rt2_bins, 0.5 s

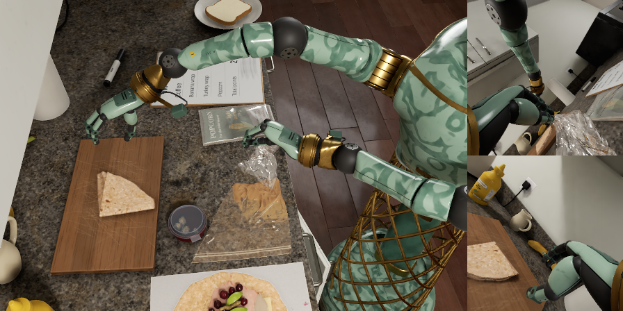R 523 -518 102, 31 -16 -94, 84 -43 34, 49, tips 12 8 104, 18 70 105, 3 70 106. L 341 -307 88, 26 -70 -67, -23 63 -74, 0, tips 12 -37 105, 18 -46 106, 3 -41 106. Camera 792 71 779, -45 -43 -78, -66 75 -2

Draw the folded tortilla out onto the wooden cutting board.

0 111 128 151 128 128 128 101 128 128 128 128 128 128 128 128 128 121 133 94 127 128 127 255 128 128 128 128 128 128 128 128 128
